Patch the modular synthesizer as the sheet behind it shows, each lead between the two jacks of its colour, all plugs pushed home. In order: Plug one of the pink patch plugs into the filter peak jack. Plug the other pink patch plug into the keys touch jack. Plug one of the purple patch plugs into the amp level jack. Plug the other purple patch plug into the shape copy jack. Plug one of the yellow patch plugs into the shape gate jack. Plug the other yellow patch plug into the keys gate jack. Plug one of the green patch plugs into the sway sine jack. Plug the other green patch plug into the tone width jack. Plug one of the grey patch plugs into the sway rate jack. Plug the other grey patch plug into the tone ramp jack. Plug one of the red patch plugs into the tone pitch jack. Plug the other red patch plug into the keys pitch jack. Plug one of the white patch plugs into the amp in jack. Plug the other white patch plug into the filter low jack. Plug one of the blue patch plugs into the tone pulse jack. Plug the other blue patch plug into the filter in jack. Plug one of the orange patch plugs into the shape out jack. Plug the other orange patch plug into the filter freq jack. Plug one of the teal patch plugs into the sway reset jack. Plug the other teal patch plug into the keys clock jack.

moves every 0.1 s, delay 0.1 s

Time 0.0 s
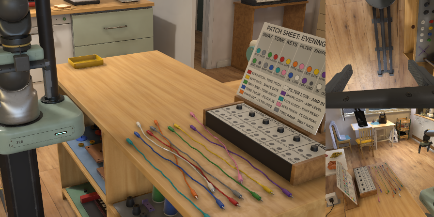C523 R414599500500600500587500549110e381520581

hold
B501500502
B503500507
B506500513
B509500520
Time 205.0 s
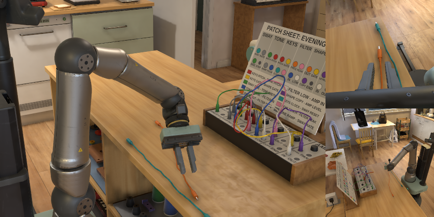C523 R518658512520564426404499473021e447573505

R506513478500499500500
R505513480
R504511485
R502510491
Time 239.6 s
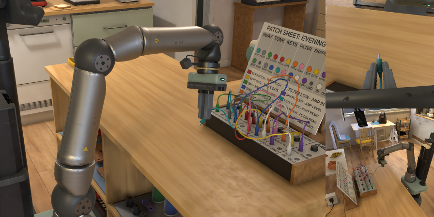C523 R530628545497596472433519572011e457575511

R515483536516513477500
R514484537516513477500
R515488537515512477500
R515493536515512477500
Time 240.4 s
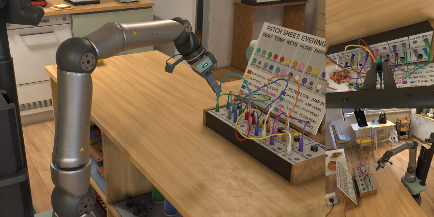C523 R543622575558582506480507598011e447574506

R524547508506504491500
R531540506
R532528503
R526516502
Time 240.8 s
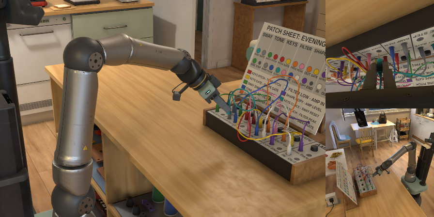C523 R554640579569572508488500599011e452575512

R520508501
R516505501
R508503501
hold
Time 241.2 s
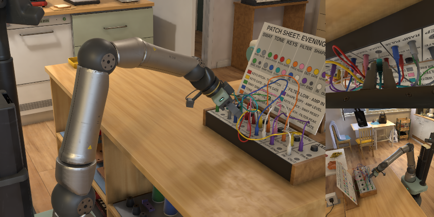C523 R563644580569572508488500599011e459577517

R500500500
hold
hold
R500502499
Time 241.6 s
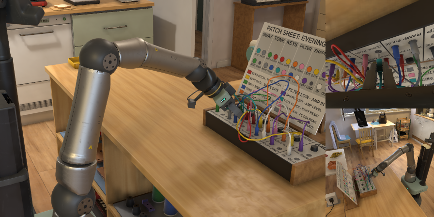C523 R564645581569572508488500599011e459577517

R501505499
R501506499
R500507500
R500508500
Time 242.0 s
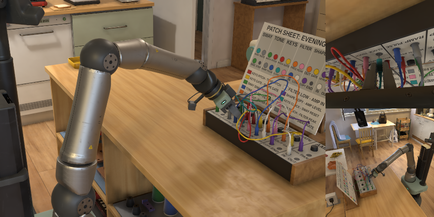C523 R564647580569571509488500599011e460577517

R500511500
R500513500
R500514500
R500514500
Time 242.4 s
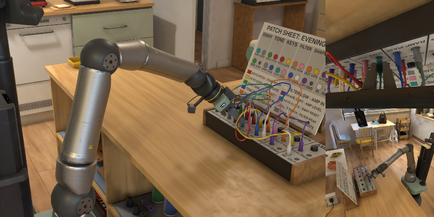C523 R564649580570570509488500599011e460577518

hold
hold
hold
hold
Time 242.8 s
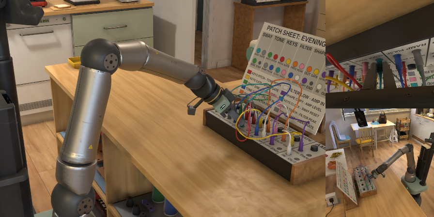C523 R564650580571570509488500599011e460577518

hold
R500505499
R500502499499500502510
R500501500500500502507
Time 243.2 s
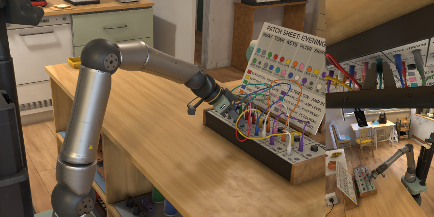C523 R564650580570571509488500599013e460577518

R499499500500500501500
R495495499
R490489499
R482481498
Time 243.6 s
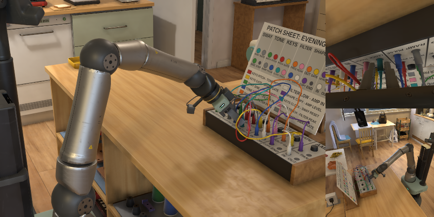C523 R563649580570571508488500599018e459577518

R475474497
R466467494
R461462491500500500514
R458459486
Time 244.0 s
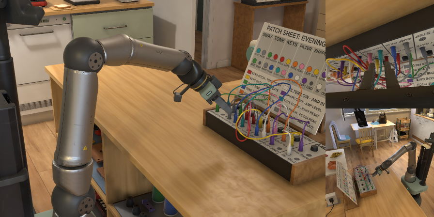C523 R550636578570571509488500599018e451574510

R458461483500500501531
R461464481
R466470483500501500519
R476479487
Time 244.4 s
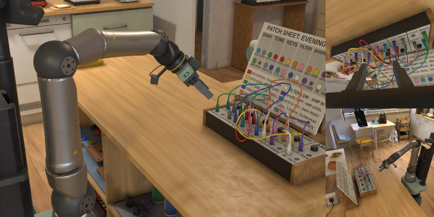C523 R533619570570571509487500599065e437573496

R486487492
R494494496499500501500
hold
hold
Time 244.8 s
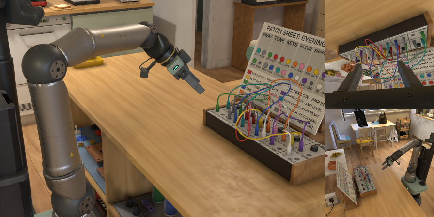C523 R527614567569572508488500599070e432574490

hold
hold
hold
hold
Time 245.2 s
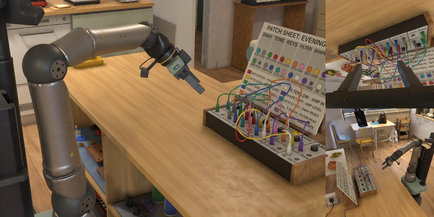C523 R527615567569572508488500599070e432574490

hold
hold
hold
hold
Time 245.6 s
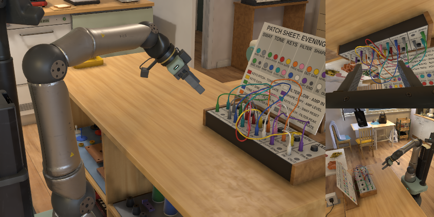C523 R527615567569572508488500599070e432574490

done
